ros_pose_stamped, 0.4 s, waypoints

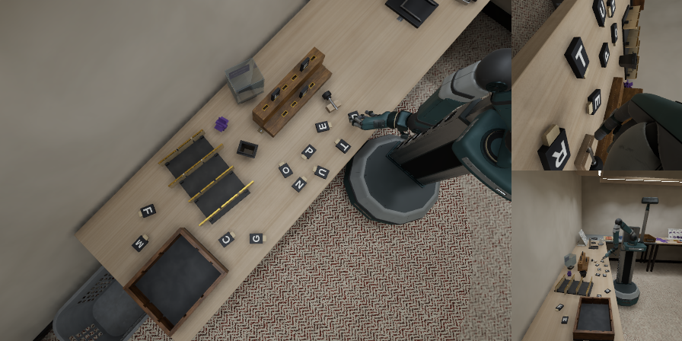R 200 -419 56, -31 -63 -71, 90 -44 0, 39, tips 15 10 124, 15 84 125, 6 44 74. Base. Camera 821 -410 1221, -14 -13 -98, -69 72 0
pose: {position: {x: 0.1996, y: -0.4190, z: 0.0564}, orientation: {x: 0.784, y: 0.491, z: -0.322, w: 0.202}}
gripper: {position: 0.0386}
thumb: {thumb_x: 0.0146, thumb_y: 0.0101, thumb_z: 0.1242}
index: {index_x: 0.0148, index_y: 0.0837, index_z: 0.1253}
middle: {middle_x: 0.0064, middle_y: 0.0436, middle_z: 0.0737}
base: {forward: 0.0000, left: 0.0000, turn_left: 0.000}

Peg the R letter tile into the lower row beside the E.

pose: {position: {x: 0.1978, y: -0.4203, z: 0.0511}, orientation: {x: 0.784, y: 0.491, z: -0.321, w: 0.202}}
gripper: {position: 0.0326}
thumb: {thumb_x: 0.0156, thumb_y: 0.0161, thumb_z: 0.1242}
index: {index_x: 0.0158, index_y: 0.0787, index_z: 0.1253}
middle: {middle_x: 0.0064, middle_y: 0.0436, middle_z: 0.0738}
